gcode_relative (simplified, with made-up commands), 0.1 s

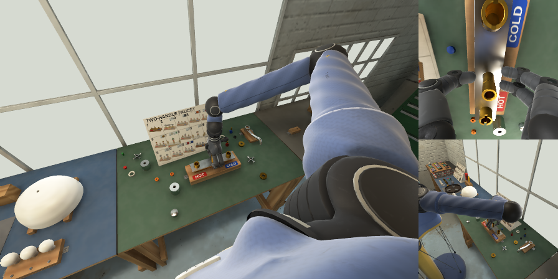R 578 -397 71, -2 2 -100, -98 21 3, 46, tips 0 -35 160, 15 34 161, -15 34 161. Base. Camera 123 -55 828, 58 -40 -71, -57 -82 0

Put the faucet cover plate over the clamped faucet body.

G91 G1 X0.1 Y0.4 Z-1.3 A0.0 B0.0 C0.0 S31.8
